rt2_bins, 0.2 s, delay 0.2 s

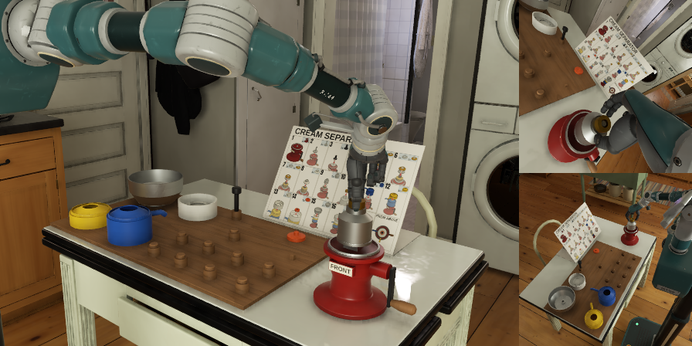R 412 -578 999, 1 0 -100, 92 39 1, 42, tips 15 18 124, 24 75 125, 6 75 125, -10 40 66, -22 39 59. Camera -517 -962 1329, 80 53 -27, 56 -83 2

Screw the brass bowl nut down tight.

0 127 128 128 128 128 125 220 128 133 128 128 122 128 128 123 128 128 128 128 128 128 128
